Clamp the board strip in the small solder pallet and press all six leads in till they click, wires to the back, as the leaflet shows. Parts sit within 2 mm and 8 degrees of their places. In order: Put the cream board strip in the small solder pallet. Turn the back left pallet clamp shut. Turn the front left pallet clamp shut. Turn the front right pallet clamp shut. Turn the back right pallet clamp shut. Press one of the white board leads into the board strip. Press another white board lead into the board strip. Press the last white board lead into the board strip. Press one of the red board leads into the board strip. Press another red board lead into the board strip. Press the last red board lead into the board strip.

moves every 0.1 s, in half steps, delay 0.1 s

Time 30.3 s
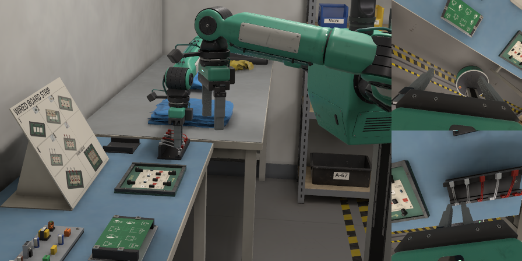C516 R488655751500600500513500599022e518577836 L512593602499600500479500598110e600552572

R503518503
R501508501
hold
hold
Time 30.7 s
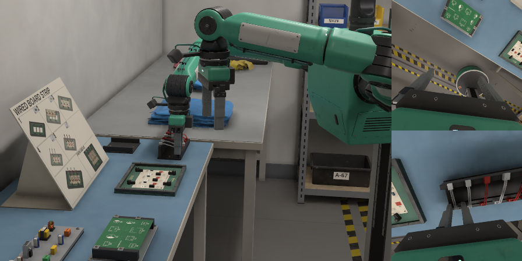C516 R488659751500600500513500599022e518578836 L512593602499600500479500598110e600552572

R501498501500500500478
hold
hold
hold
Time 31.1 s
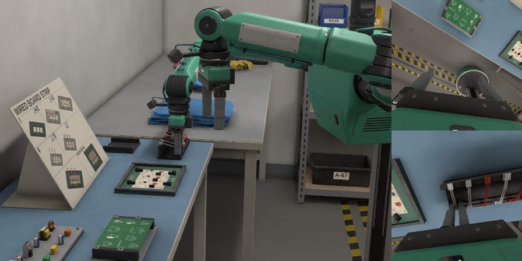C516 R488659752500600500513500599010e518578836 L512593602499600500479500598110e600552572

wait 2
R503484500
R501468499e500478497
R498444490
R493432475
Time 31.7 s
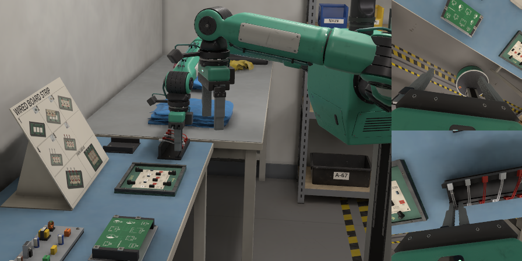C516 R488653751500600500513500599010e518574835 L512593602499600500479500598110e600552572

R482450446
R472480418
R464496403
R466502401e462502403
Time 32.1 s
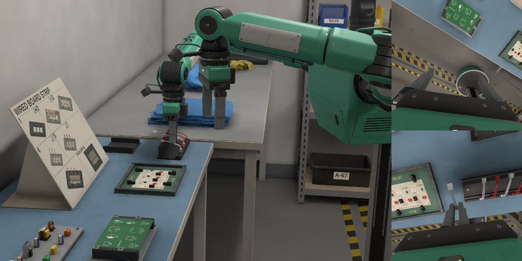C516 R482647735500600500513500599010e511573821 L512593602499600500479500598110e600552572

R467500402e467502400
R469498404e473508399
R466500404e478514399 L503498503
R464502403e482516392
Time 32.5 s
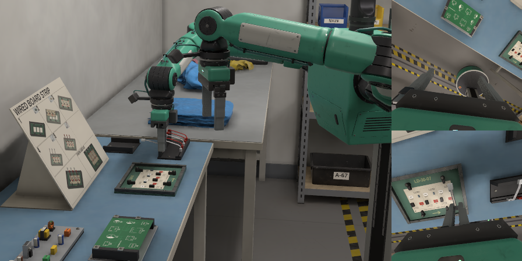C516 R475647714500600500513500599010e505573800 L513593602499600500479500598110e600552572

R464502403e489516393
R466500404e497516394
R467500405e502516388
R468506411499502501500
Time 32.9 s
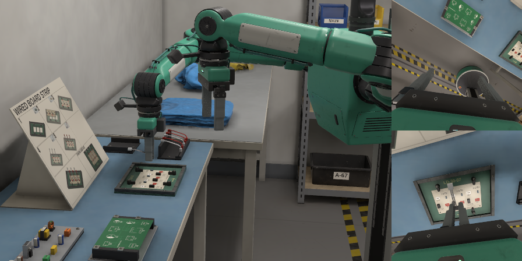C516 R467648693501600500513499599010e504576777 L512593602499600500479500598110e600552572

R476528435
R485548460
R492546485
R499532499
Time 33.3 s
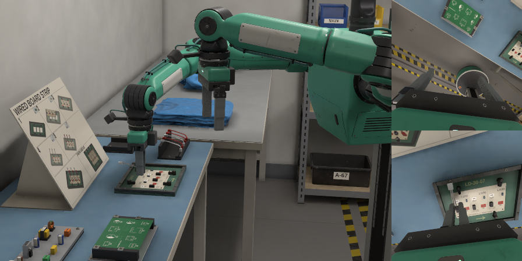C516 R463656682500600500514500599010e506583763 L512593602499600500479500598110e600552572

R502514504
R502504504
hold
hold
hold
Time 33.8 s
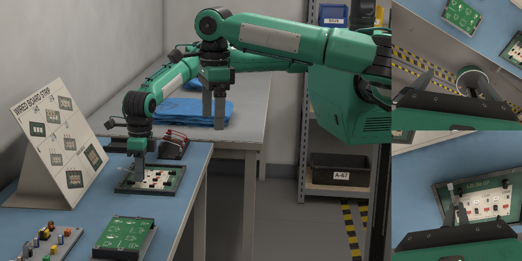C516 R463658683500600500514500599010e506584764 L512593602499600500479500598110e600552572

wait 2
R506502503500498500500
R509506502500496500500
R509512502
R503512503
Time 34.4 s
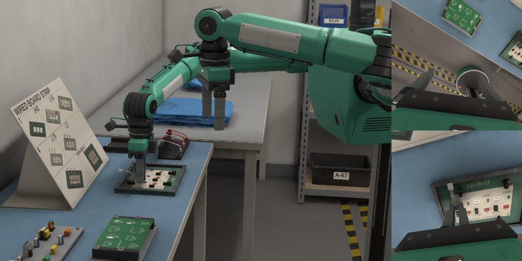C516 R464659683500600500512500599010e506585764 L512593602499600500479500598110e600552572

R501510501
R501506501
R502502504
R502502507
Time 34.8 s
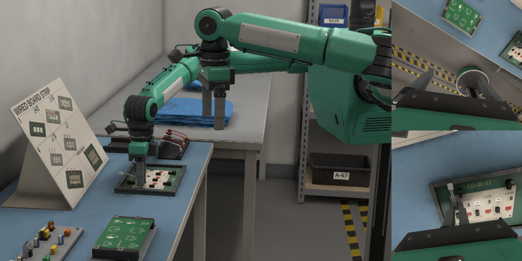C516 R464661683500600500512500599010e506586764 L513593602499600500479500598110e600552572

R500502506
R499502501
R500498500
R500500503
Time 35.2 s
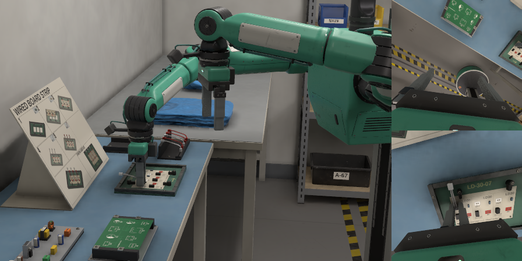C516 R464661683500600500512500599010e506586764 L512593602499600500479500598110e600552572

R500500506
hold
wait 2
R500504503
R501510501
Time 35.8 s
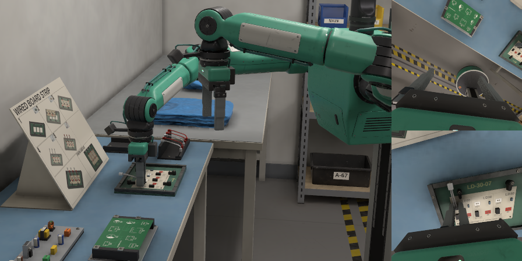C516 R464661683500600500512500599010e506587764 L513593602499600500479500598110e600552572

R501514501e502508489
R501518501e504504493
Re502506491
R501514501
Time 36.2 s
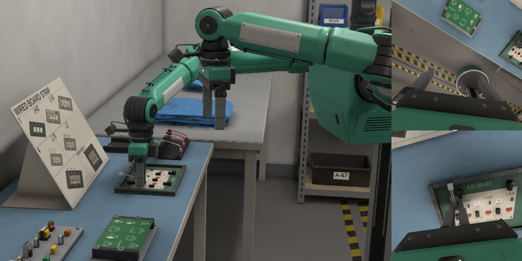C516 R464662683500600500512500599010e506586763 L513593602499600500479500598110e599552572

R501506501
R501498501
R501496501
hold
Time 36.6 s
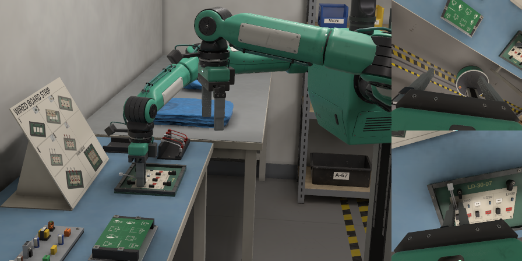C516 R464662683500600500512500599010e506586763 L512593602499600500479500598110e599552572

hold
R503496503500500500510
R503496503500500500504
hold
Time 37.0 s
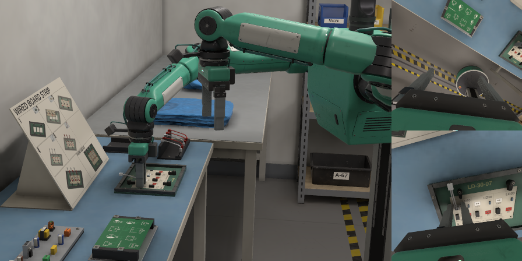C516 R464661683500600500512500599019e506586763 L512593602499600500479500598110e600552572

hold
R500498503
hold
hold
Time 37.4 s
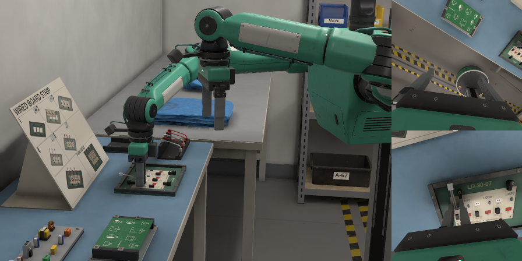C516 R464661683500600500512500599014e506586763 L512593602499600500479500598110e600552572

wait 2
R503476503
R503452506499500501508
R508432521
R516432542
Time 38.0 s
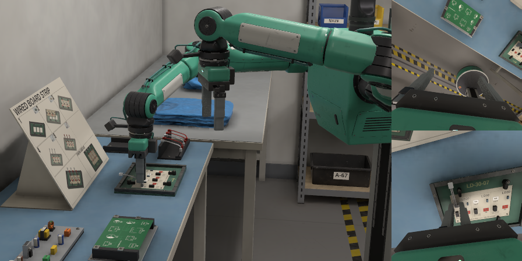C516 R464655683499600500512500599022e505581767 L512593602499600500479500598110e600552572

R524450571e491462573
R530480592
R533496603
R536500603501502499500
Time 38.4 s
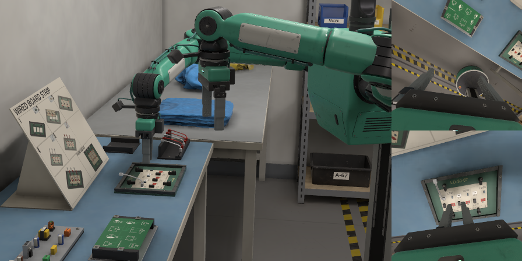C516 R469647699499600499512501599022e504575787 L512593602499600500479500598110e600552572

R536500603e509492594
R534500602e516490598
R534500605e520494597
R534500605e526496597
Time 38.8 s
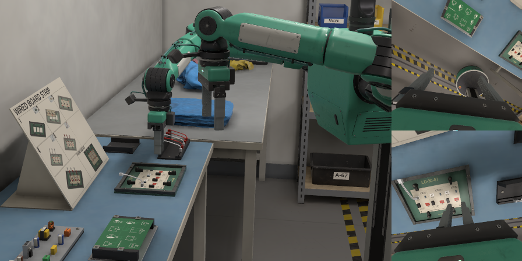C516 R476647720499600500513500599022e507573809 L512593602499600500479500598110e600552572

R534500605e531498596
R536500603e535500592
R536500606e543504596
R534500602e545504587
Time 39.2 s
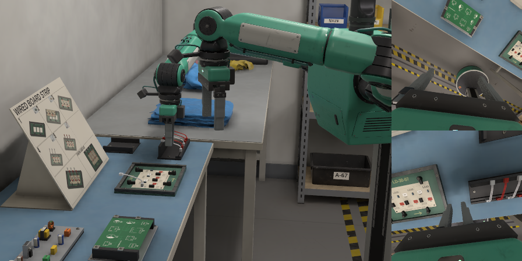C516 R484647742499600500513500599022e515572830 L512593602499600500479500598110e600552572

R531510588e543504574
R524518571
R515522540
R506522514
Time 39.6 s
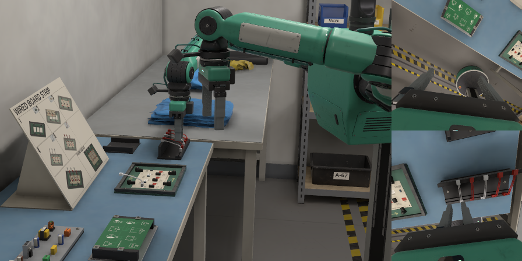C516 R489650759500600500513500599022e523574843 L513593602499600500479500598110e600552572

R501516501
hold
hold
hold
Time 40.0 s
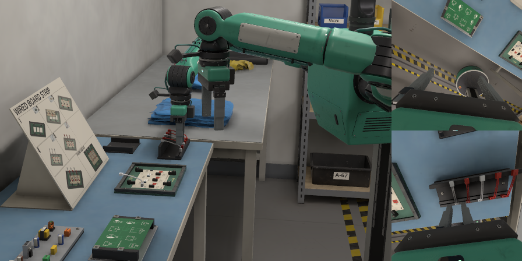C516 R490653759500600500513500599022e523575843 L512593602499600500479500598110e600552572

R501514501
R500528500
R500530500
R501522501
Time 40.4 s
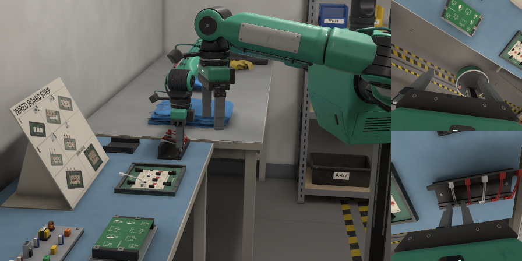C516 R489657759500600500513500599022e522577842 L512593602499600500479500598110e600552572

R501512501
hold
R501498501
R501498501500500500478
hold
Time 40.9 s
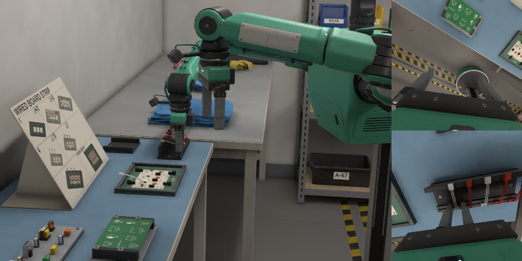C516 R489659759500600500513500599022e522578842 L512593602499600500479500598110e600552572

hold
hold
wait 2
R501484501
R501466499
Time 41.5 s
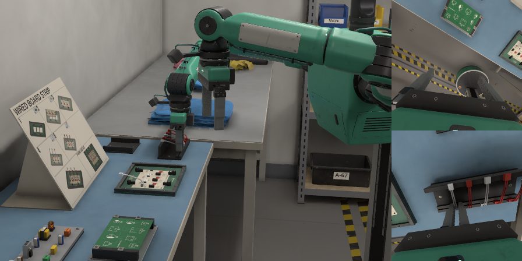C516 R489659759500600500513500599010e522577842 L512593602499600500479500598110e600552572

R497442486
R490434466e483470471
R477454436e465474441
R468482408e451486414
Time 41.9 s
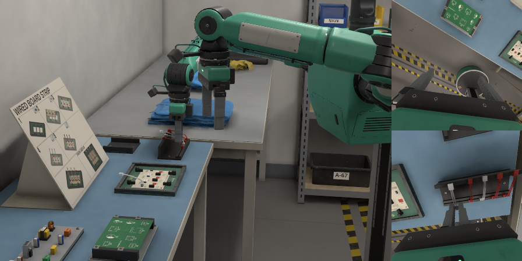C516 R487648754500600500513500599010e519572837 L513592602499600500479500598110e600552572

R463498396
R463500396
R464502397
R466500398e467508397
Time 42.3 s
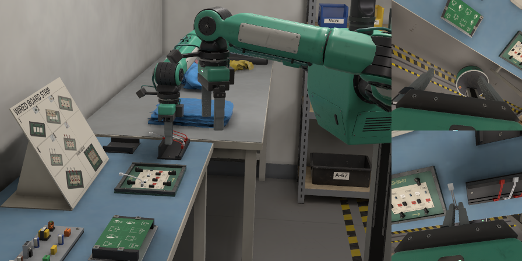C516 R479647733501600501513499599010e509573815 L512593602499600500479500598110e600552572

R464500397e473508394
R461502397e478512388
R461502397499498501500e485516389
R463506401e492520393
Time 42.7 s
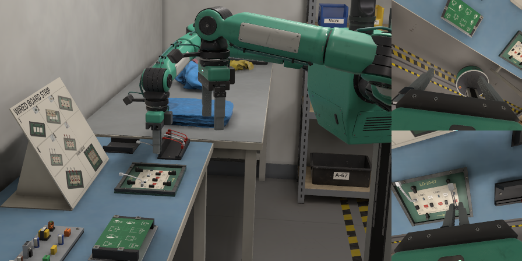C516 R471648711501600501513499599010e504575792 L512593602499600500479500598110e600552572

R473526426e496530412
R484548453e500534438
R492548479
R497534497
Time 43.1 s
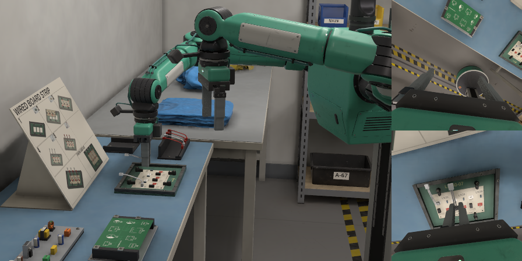C516 R466655696500600500512499599010e504580778 L512593602499600500479500598110e600552572

R500516503
R503506503
hold
hold
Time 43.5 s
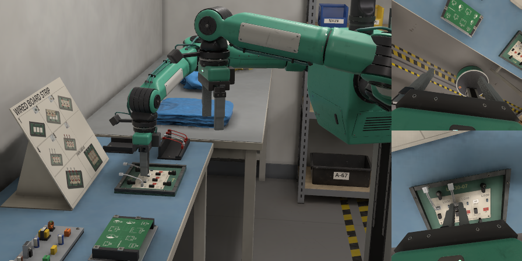C516 R466658696500600500512500599010e504582778 L512593602499600500479500598110e600552572

hold
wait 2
R501506501
R501512501
R501512501
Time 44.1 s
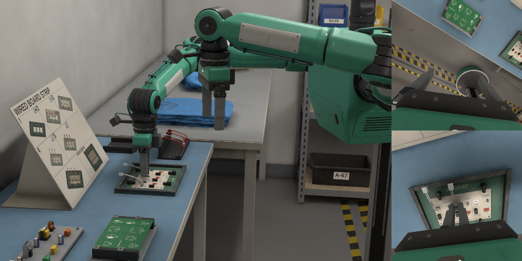C516 R466660696500600500512500599010e504583778 L512593602499600500479500598110e600552572

R501506501
R502502504
R500500506
R500500503
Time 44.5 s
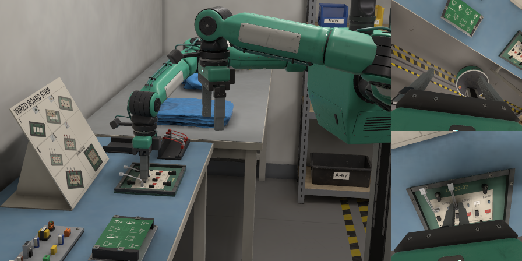C516 R466661696500600500512500599010e504583778 L513593602499600500479500598110e600552572

R499500499
R500498500
R500498506
hold
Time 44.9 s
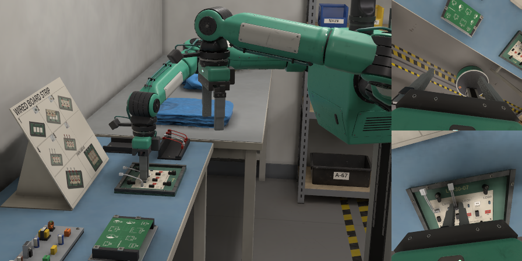C516 R465661696500600500512500599010e504583778 L512593602499600500479500598110e600552572

hold
hold
R500504503
R501510501
R501512501
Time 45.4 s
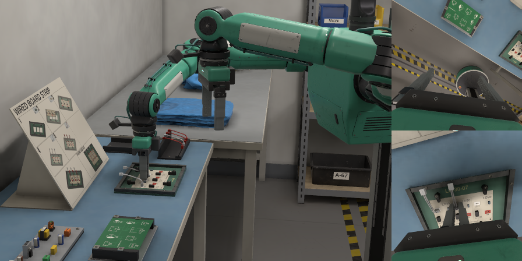C516 R465661696500600500512500599010e504584778 L513593602499600500479500598110e600552572

R501516501
hold
R501512501
R501504501
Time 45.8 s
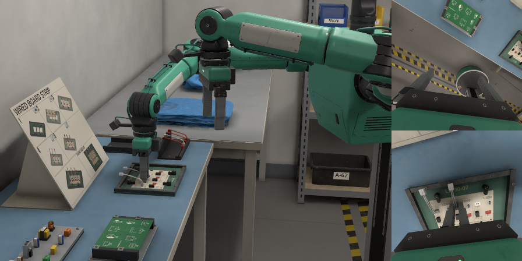C516 R465661696500600500512500599010e504584777 L513593602499600500479500598110e599552572

R501496501
hold
hold
R502494504
